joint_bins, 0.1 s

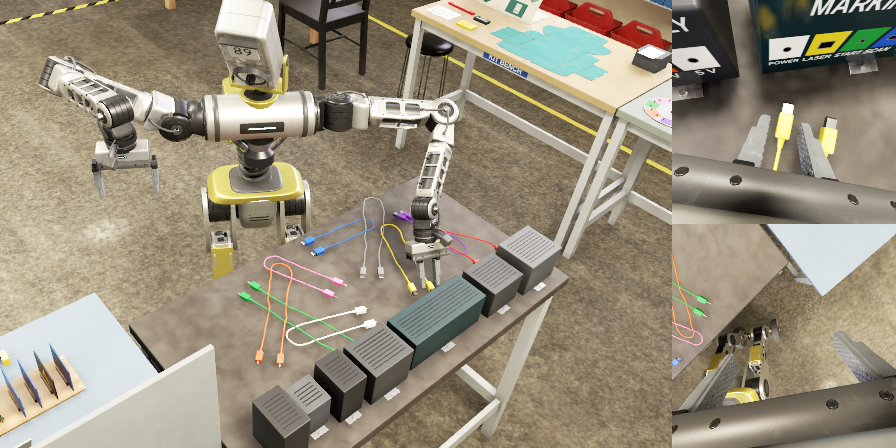R joints -2 119 25 114 125 -97 33, 321 -338 338, 0 0 -100, 0 -100 0, 110. L joints 98 86 -129 111 50 -39 54, 420 427 17, 50 6 -87, 12 -99 0, 33. Torso joints 447. Base. Camera 1575 -192 1289, -73 21 -65, 21 97 8

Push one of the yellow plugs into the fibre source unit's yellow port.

128 128 128 128 128 128 128 255 128 128 128 128 128 128 128 0 128 128 128 128
